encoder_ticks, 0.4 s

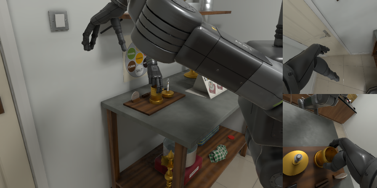R joints 94 59 -106 56 -48 98 59, 444 -441 93, -1 2 -100, -44 90 2, 57, tips 15 10 124, 25 82 125, 6 83 124, -10 43 56, -22 42 51. L joints 120 18 -83 80 -100 93 -119, 532 32 410, 0 0 -100, -100 0 0, 96, tips 15 12 123, 21 -106 124, 4 -106 125, -13 -107 122, -28 -104 102. Torso joints 290. Base. Camera 251 674 530, 23 -89 -38, -97 -25 0
3114,2714,841,2687,1498,3160,2718,57,15,10,124,25,82,125,6,83,124,-10,43,56,-22,42,51,3415,2249,1106,2955,915,3103,699,96,15,12,123,21,-106,124,4,-106,125,-13,-107,122,-28,-104,102,290,0,0,2048

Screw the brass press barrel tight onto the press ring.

3115,2714,841,2685,1496,3159,2719,44,16,10,124,25,82,126,6,82,124,-10,43,55,-21,42,51,3414,2249,1106,2955,915,3103,699,96,15,12,123,21,-106,124,4,-106,125,-13,-107,122,-28,-104,102,290,0,0,2048
